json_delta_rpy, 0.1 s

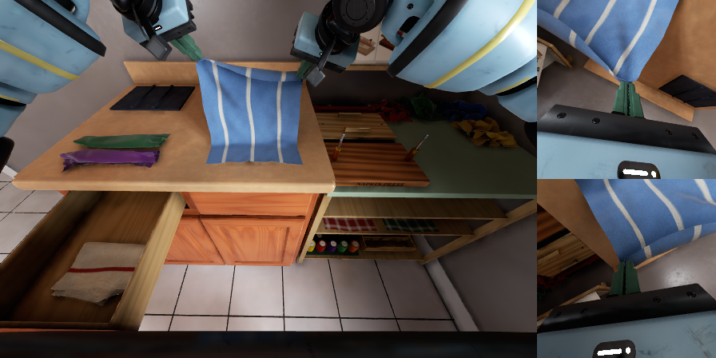R 679 -82 1106, 69 21 -69, 0 95 30, 2. L 692 168 1142, 69 -24 -69, 5 96 -29, 1. Base. Head 0 49. Camera 209 0 1258, 66 0 -75, 0 -100 0

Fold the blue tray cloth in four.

{"right": {"position": {"x": 7.6, "y": 0.1, "z": -9.0}, "rotation": {"roll": 0.0, "pitch": 0.6, "yaw": 0.2}}, "left": {"position": {"x": 7.3, "y": 0.1, "z": -9.2}, "rotation": {"roll": 0.1, "pitch": 0.2, "yaw": 0.0}, "grip": 0.00}}
